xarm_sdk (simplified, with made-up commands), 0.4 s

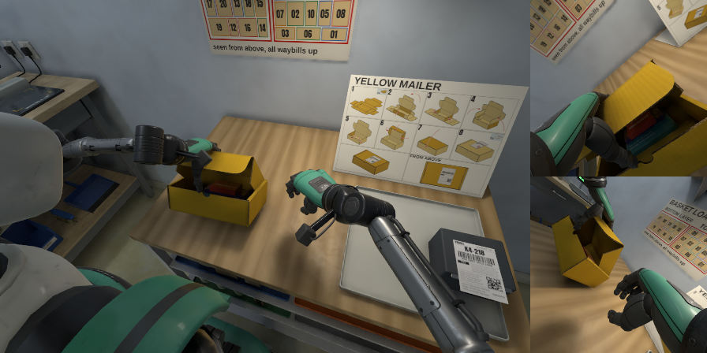R 447 -239 913, 22 26 -94, 61 72 34, 30, tips 15 24 124, 21 69 125, 4 69 125, -13 70 122, -28 72 110. L 463 15 929, 7 2 -100, -100 1 -7, 96, tips 16 12 123, 20 -101 125, 3 -100 125, -13 -98 121, -28 -102 104. Base. Camera 101 -327 1392, 61 30 -73, 35 -93 -9
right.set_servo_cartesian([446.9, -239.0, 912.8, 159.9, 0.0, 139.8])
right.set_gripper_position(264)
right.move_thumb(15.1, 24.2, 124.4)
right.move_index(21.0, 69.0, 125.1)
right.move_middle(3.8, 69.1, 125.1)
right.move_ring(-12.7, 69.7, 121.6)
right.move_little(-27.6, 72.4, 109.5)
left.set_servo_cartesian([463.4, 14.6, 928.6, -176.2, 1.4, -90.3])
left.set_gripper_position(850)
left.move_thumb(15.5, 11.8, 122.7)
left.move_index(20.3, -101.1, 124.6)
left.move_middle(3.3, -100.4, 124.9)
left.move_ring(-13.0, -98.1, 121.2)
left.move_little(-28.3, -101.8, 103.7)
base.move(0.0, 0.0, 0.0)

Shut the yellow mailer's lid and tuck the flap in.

right.set_servo_cartesian([450.2, -239.0, 910.7, 160.0, -0.3, 139.8])
right.set_gripper_position(269)
right.move_thumb(15.2, 23.9, 124.5)
right.move_index(20.9, 69.1, 125.5)
right.move_middle(3.8, 68.6, 124.8)
right.move_little(-27.5, 72.6, 109.5)
left.set_servo_cartesian([471.8, 13.9, 924.0, -175.6, 1.3, -90.3])
left.set_gripper_position(715)
left.move_thumb(14.9, -1.7, 125.7)
left.move_index(20.8, -92.2, 126.4)
left.move_middle(3.7, -95.8, 125.5)
left.move_ring(-12.8, -95.6, 121.8)
left.move_little(-28.2, -101.0, 103.7)
base.move(-0.6, 0.0, 0.0)
